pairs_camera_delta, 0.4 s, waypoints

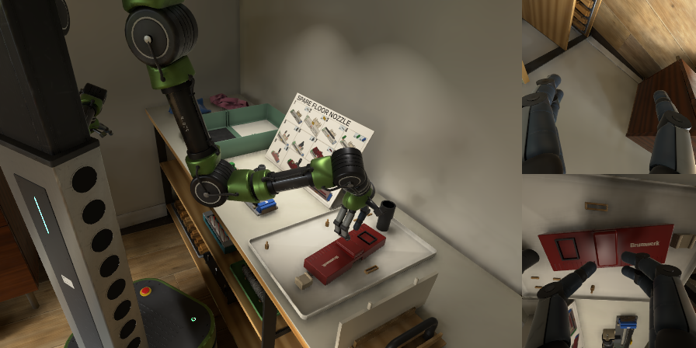R 248 154 970, -4 85 53, -78 31 -55, 35, tips 0 -27 145, 12 25 147, -12 25 147. L -682 -128 1441, -15 49 86, -53 69 -49, 126, tips 0 75 145, 12 -74 147, -12 -74 147. Base. Camera 1529, 2 -85 -53

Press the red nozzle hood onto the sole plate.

R: position x=+2 y=+15 z=+6 rotation rx=-0.2 ry=+0.5 rz=+0.0 grip=-1 thumb thumb_x=+0 thumb_y=+1 thumb_z=+0 index index_x=+0 index_y=+1 index_z=+0 middle middle_x=+0 middle_y=+0 middle_z=+0 | L: position x=+0 y=+0 z=+0 rotation rx=+0.0 ry=+0.0 rz=-0.1 | base forward=+0 left=+0 turn_left=+0.0
